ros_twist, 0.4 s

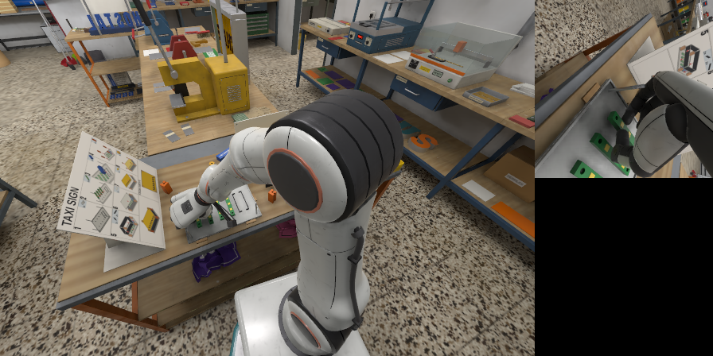R 478 270 28, 46 -6 -89, -16 98 -14, 1, tips 24 50 154, 25 83 157, 9 62 95, -14 59 85, -30 57 77. Base. Head -17 48. Camera 16 135 712, 63 -19 -75, -29 -96 0

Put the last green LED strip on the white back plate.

twist: {linear: {x: 0.000, y: -0.002, z: -0.012}, angular: {x: 0.01, y: 0.00, z: 0.02}}
gripper: {position: 0.000}
thumb: {thumb_x: 0.000, thumb_y: 0.000, thumb_z: 0.000}
index: {index_x: 0.000, index_y: 0.000, index_z: 0.000}
middle: {middle_x: 0.000, middle_y: 0.000, middle_z: 0.000}
ring: {ring_x: 0.000, ring_y: 0.000, ring_z: 0.000}
little: {little_x: 0.000, little_y: 0.000, little_z: 0.000}
cmd_vel: {linear: {x: 0.000, y: 0.000}, angular: {z: 0.000}}
head: {pan: 0.00, tilt: 0.00}
